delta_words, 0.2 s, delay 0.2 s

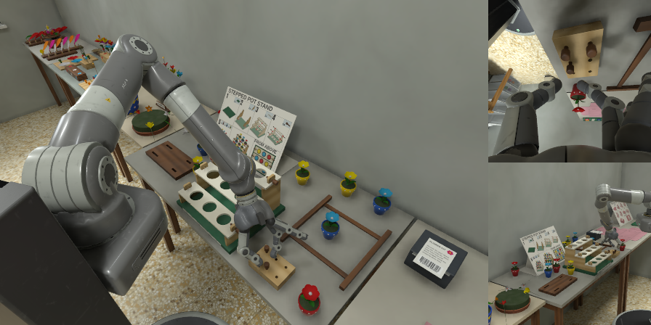R 17 761 497, 25 87 -44, 87 0 49, 27, tips 0 -27 176, 30 125 157, 0 24 178, -30 125 157. Base. Camera 856, -4 63 78, 100 6 0

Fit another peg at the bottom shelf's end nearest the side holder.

R down 34 away 1 open 1t500500501i500500500m500500500r500500500 B500500500
